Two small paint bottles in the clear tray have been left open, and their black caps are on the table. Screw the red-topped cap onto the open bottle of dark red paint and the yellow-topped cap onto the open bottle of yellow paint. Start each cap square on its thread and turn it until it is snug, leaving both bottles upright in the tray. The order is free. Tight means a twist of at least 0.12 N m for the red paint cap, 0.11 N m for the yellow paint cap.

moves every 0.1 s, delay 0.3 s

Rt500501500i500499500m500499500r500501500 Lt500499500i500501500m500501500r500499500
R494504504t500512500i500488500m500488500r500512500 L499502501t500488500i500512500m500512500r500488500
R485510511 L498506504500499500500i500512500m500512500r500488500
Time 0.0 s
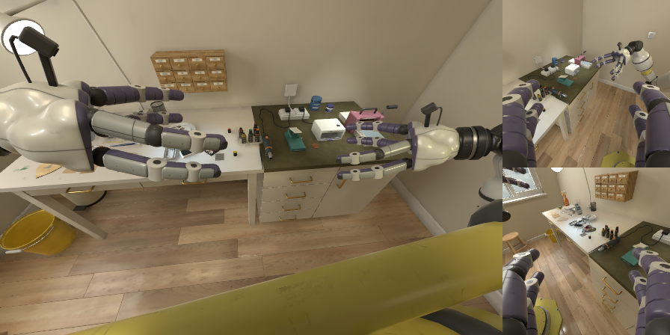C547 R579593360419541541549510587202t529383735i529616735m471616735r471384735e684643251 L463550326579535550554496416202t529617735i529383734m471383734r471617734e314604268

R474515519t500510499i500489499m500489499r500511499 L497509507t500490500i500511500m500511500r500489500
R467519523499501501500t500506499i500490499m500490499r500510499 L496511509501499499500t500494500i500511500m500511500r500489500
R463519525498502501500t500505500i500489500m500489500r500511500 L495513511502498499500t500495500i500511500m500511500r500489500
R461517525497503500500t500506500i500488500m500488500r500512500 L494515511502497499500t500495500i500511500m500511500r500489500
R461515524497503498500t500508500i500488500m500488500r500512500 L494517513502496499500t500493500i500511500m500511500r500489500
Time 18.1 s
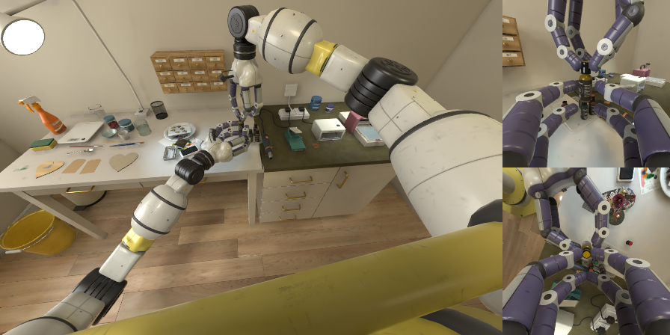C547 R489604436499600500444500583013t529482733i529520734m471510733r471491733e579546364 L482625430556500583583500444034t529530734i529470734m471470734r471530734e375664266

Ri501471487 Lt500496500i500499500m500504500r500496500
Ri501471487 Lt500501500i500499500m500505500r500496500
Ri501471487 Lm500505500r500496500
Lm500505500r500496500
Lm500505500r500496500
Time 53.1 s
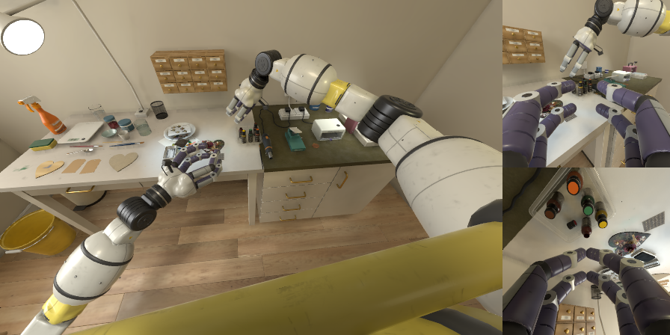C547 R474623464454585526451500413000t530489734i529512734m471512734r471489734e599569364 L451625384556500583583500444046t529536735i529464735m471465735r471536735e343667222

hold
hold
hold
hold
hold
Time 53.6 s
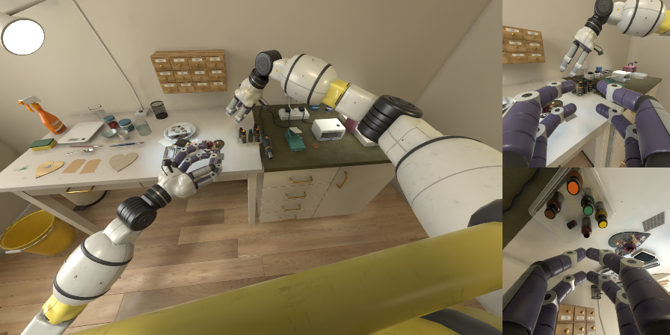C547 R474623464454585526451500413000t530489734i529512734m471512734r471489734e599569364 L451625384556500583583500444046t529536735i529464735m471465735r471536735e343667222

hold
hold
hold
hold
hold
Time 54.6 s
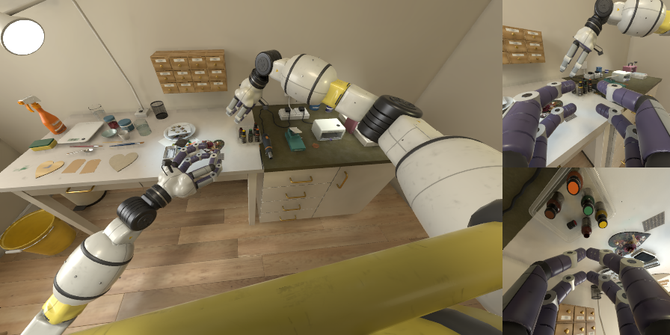C547 R474623464454585526451500413000t530489734i529512734m471512734r471489734e599569364 L451625384556500583583500444046t529536735i529464735m471465735r471536735e343667222

hold
hold
hold
hold
hold
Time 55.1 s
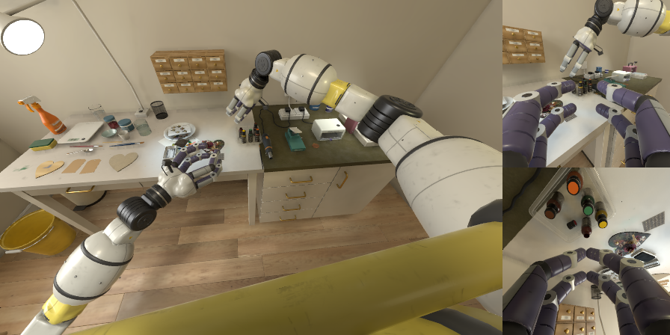C547 R474623464454585526451500413000t530489734i529512734m471512734r471489734e599569364 L451625384556500583583500444046t529536735i529464735m471465735r471536735e343667222

hold
hold
hold
hold
hold
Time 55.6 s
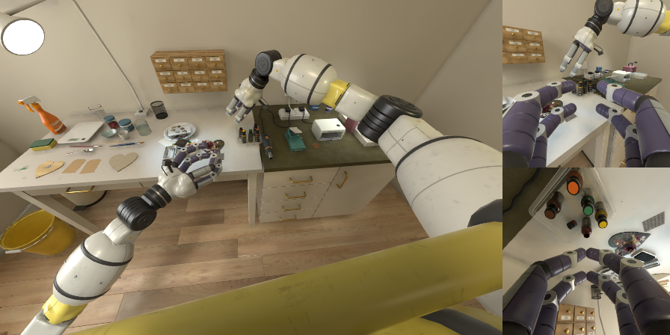C547 R474623464454585526451500413000t530489734i529512734m471512734r471489734e599569364 L451625384556500583583500444046t529536735i529464735m471465735r471536735e343667222

hold
hold
hold
hold
hold
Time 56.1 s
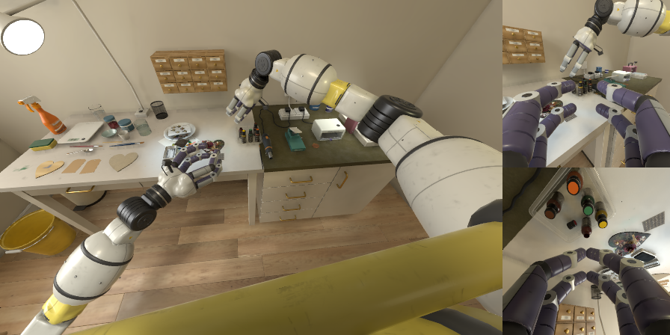C547 R474623464454585526451500413000t530489734i529512734m471512734r471489734e599569364 L451625384556500583583500444046t529536735i529464735m471465735r471536735e343667222

hold
hold
hold
hold
hold
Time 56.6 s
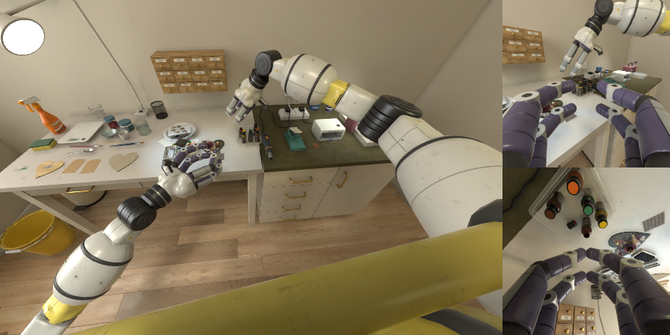C547 R474623464454585526451500413000t530489734i529512734m471512734r471489734e599569364 L451625384556500583583500444046t529536735i529464735m471465735r471536735e343667222

hold
hold
hold
hold
hold
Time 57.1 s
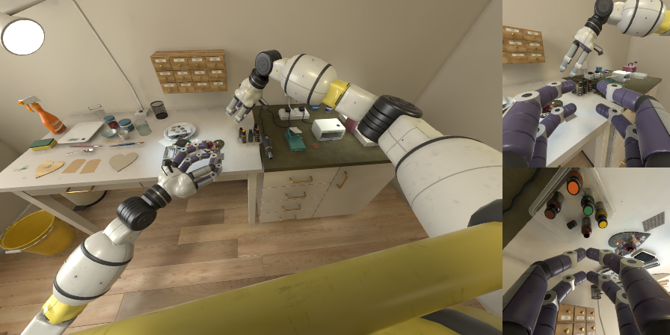C547 R474623464454585526451500413000t530489734i529512734m471512734r471489734e599569364 L451625384556500583583500444046t529536735i529464735m471465735r471536735e343667222

hold
hold
hold
hold
hold
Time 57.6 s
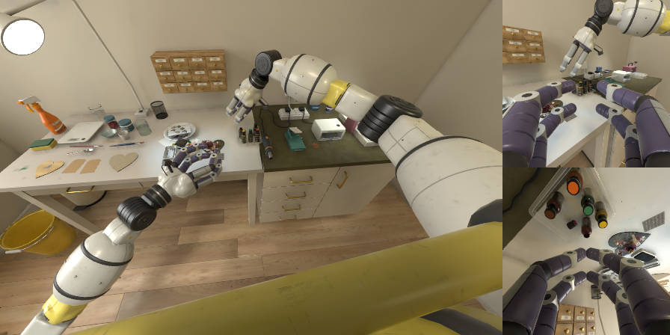C547 R474623464454585526451500413000t530489734i529512734m471512734r471489734e599569364 L451625384556500583583500444046t529536735i529464735m471465735r471536735e343667222

hold
hold
hold
hold
hold
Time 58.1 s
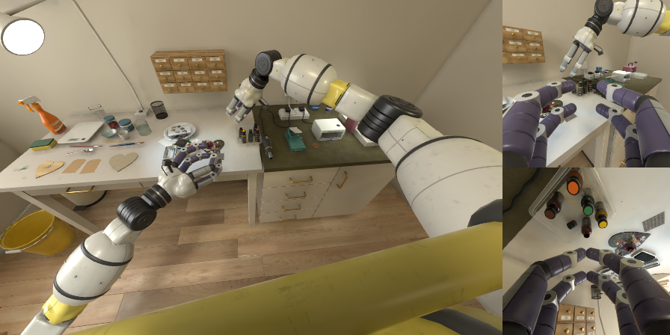C547 R474623464454585526451500413000t530489734i529512734m471512734r471489734e599569364 L451625384556500583583500444046t529536735i529464735m471465735r471536735e343667222

hold
hold
hold
hold
hold
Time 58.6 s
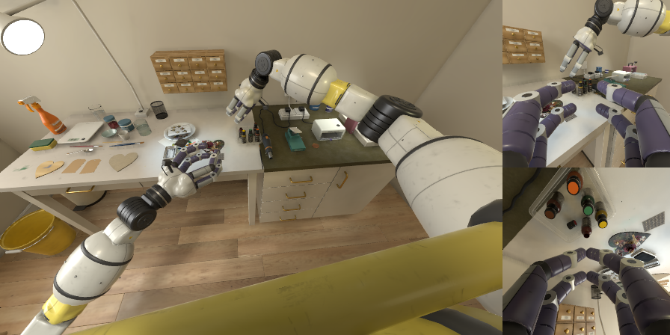C547 R474623464454585526451500413000t530489734i529512734m471512734r471489734e599569364 L451625384556500583583500444046t529536735i529464735m471465735r471536735e343667222

hold
hold
hold
hold
hold
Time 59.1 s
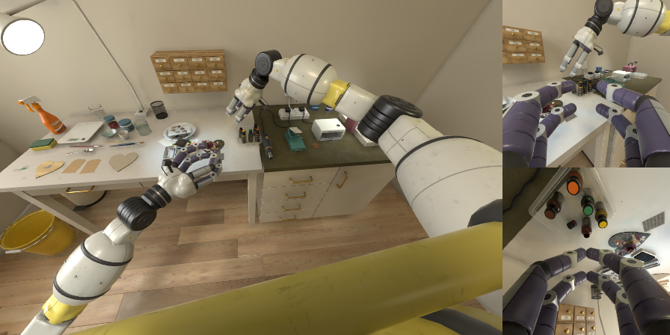C547 R474623464454585526451500413000t530489734i529512734m471512734r471489734e599569364 L451625384556500583583500444046t529536735i529464735m471465735r471536735e343667222

hold
hold
hold
hold
hold
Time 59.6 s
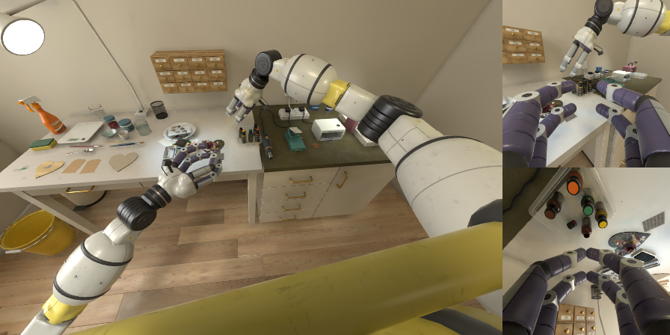C547 R474623464454585526451500413000t530489734i529512734m471512734r471489734e599569364 L451625384556500583583500444046t529536735i529464735m471465735r471536735e343667222

hold
hold
hold
hold
hold
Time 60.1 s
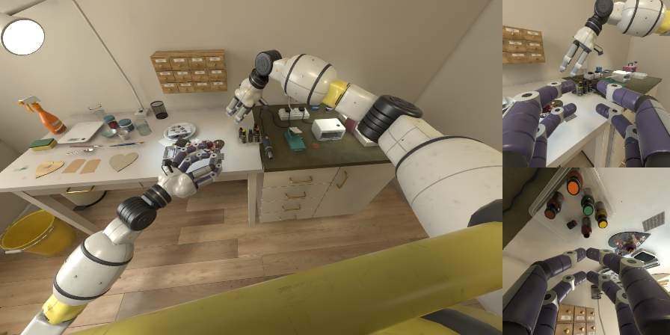C547 R474623464454585526451500413000t530489734i529512734m471512734r471489734e599569364 L451625384556500583583500444046t529536735i529464735m471465735r471536735e343667222

hold
hold
hold
hold
hold
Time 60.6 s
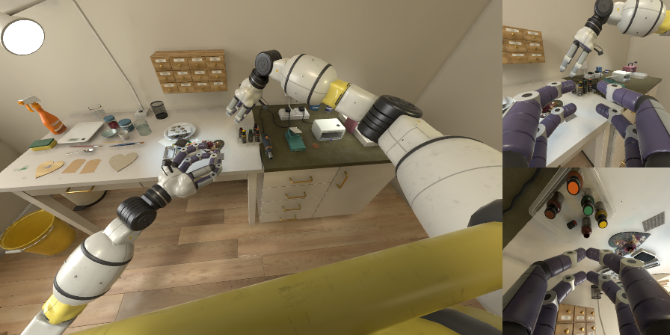C547 R474623464454585526451500413000t530489734i529512734m471512734r471489734e599569364 L451625384556500583583500444046t529536735i529464735m471465735r471536735e343667222

hold
hold
hold
hold
hold
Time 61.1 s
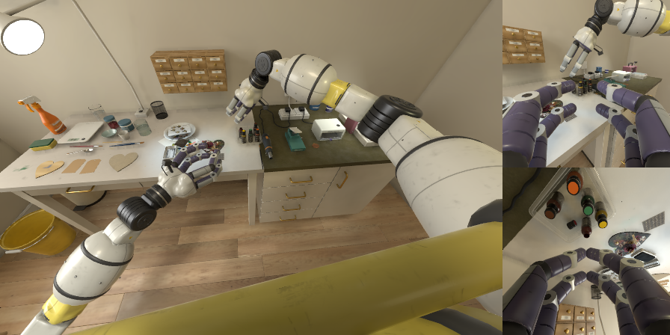C547 R474623464454585526451500413000t530489734i529512734m471512734r471489734e599569364 L451625384556500583583500444046t529536735i529464735m471465735r471536735e343667222

hold
hold
hold
hold
hold
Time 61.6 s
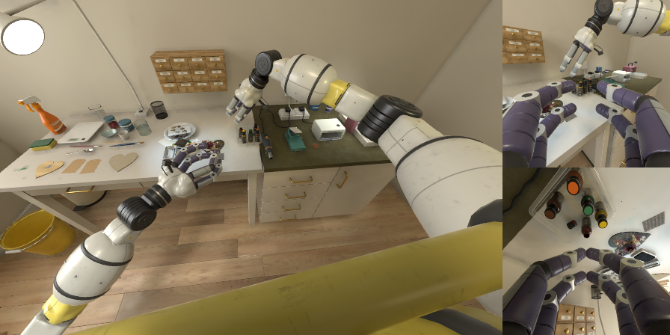C547 R474623464454585526451500413000t530489734i529512734m471512734r471489734e599569364 L451625384556500583583500444046t529536735i529464735m471465735r471536735e343667222

hold
hold
hold
hold
hold
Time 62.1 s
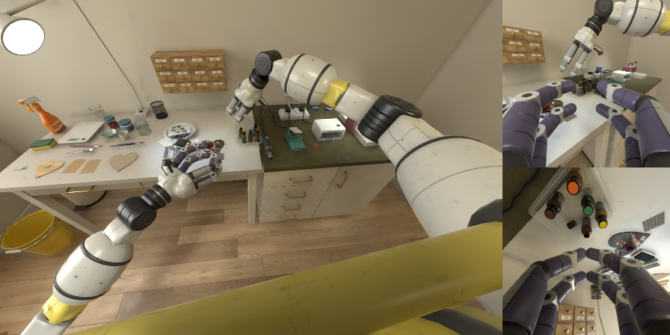C547 R474623464454585526451500413000t530489734i529512734m471512734r471489734e599569364 L451625384556500583583500444046t529536735i529464735m471465735r471536735e343667222

hold
hold
R501501506498508498500t500501499i500498499m500498499r500501499
R502501511496516497500t500495500i500504500m500505500r500494500
R501503511495522496500t500488500i500512500m500514500r500486500
